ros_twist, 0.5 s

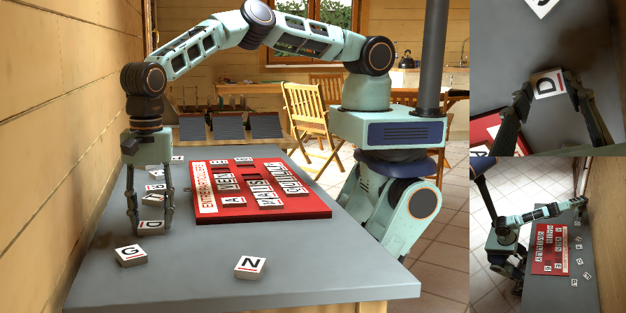R 611 329 19, -1 0 -100, 100 -6 -1, 53. Base. Camera 550 1231 359, -12 -97 -23, -99 12 0

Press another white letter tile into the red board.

twist: {linear: {x: -0.023, y: -0.048, z: 0.079}, angular: {x: 0.00, y: -0.01, z: -0.39}}
gripper: {position: 0.044}
cmd_vel: {linear: {x: 0.000, y: 0.000}, angular: {z: 0.000}}
